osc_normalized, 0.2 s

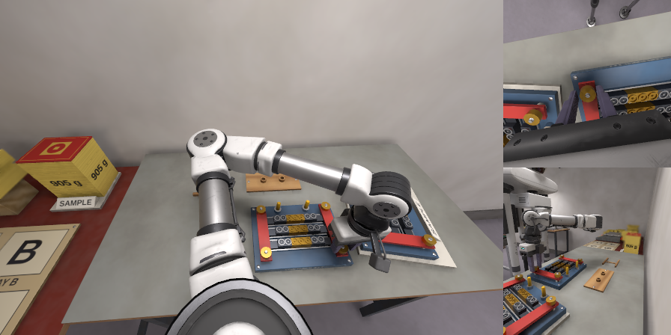R 414 -277 57, 0 0 -100, 2 100 0, 34. Base. Camera 250 -12 551, 70 -11 -71, -15 -99 0

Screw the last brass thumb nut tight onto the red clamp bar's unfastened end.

[0.003, -0.003, 0.001, 0.001, -0.002, 0.707, 0.38, 0.000, 0.000, 0.000]
